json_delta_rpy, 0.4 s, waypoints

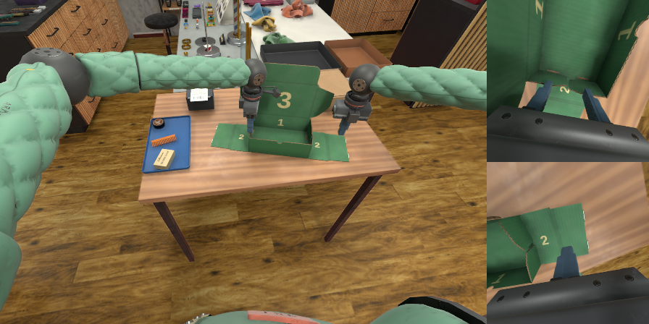R 727 -420 92, 0 0 -100, -23 -97 0, 0. L 812 -94 80, 0 0 -100, -97 23 0, 60. Head -5 50. Camera 139 -11 665, 63 -5 -77, -8 -100 0

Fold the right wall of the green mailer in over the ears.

{"right": {"position": {"x": 21.4, "y": -71.1, "z": -33.0}, "rotation": {"roll": -0.1, "pitch": 0.0, "yaw": 0.0}}, "left": {"position": {"x": -0.5, "y": 0.2, "z": -9.8}, "rotation": {"roll": -0.2, "pitch": 0.2, "yaw": 0.0}, "grip": 0.56}}
